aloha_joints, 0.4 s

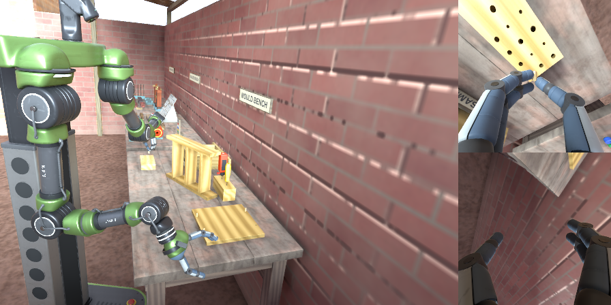R joints 3 -10 120 -11 -78 -48, 555 -218 115, 81 30 -50, 17 69 70, 104, tips 0 -61 145, 12 60 147, -12 60 147. L joints 90 41 57 -37 -80 -113, 11 869 91, 0 1 -100, -91 40 0, 1, tips 0 9 145, 12 -10 147, -12 -8 147. Torso joints 587. Base. Camera 626 -1017 745, -3 95 -31, 99 6 8
[1.578, 0.709, 0.989, -0.637, -1.399, -1.977, 0.01, 0.000, 0.009, 0.145, 0.012, -0.010, 0.147, -0.012, -0.008, 0.147, 0.057, -0.178, 2.097, -0.188, -1.360, -0.842, 0.82, 0.000, -0.061, 0.145, 0.012, 0.060, 0.147, -0.012, 0.060, 0.147, 0.587, 0.000, 0.000, 0.000]

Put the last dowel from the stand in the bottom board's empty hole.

[1.425, 0.715, 1.107, -0.614, -1.478, -2.081, 0.00, 0.000, 0.009, 0.145, 0.012, -0.008, 0.146, -0.012, -0.008, 0.147, 0.058, -0.178, 2.097, -0.188, -1.360, -0.843, 0.83, 0.000, -0.061, 0.146, 0.012, 0.060, 0.147, -0.012, 0.060, 0.147, 0.588, 0.000, 0.000, 0.000]
